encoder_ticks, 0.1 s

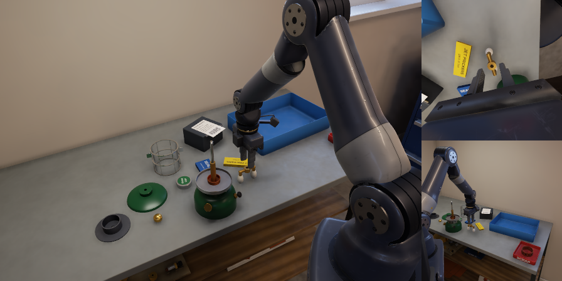R joints 44 46 89 0 44 -87, 389 -315 86, -1 0 -100, -69 72 0, 36. Torso joints 544. Base. Camera 232 449 710, 28 -77 -57, -95 -31 -6
2545,2575,3066,2045,2553,1056,36,544,0,0,2048

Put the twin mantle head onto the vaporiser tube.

2544,2578,3069,2044,2546,1058,36,544,0,0,2048
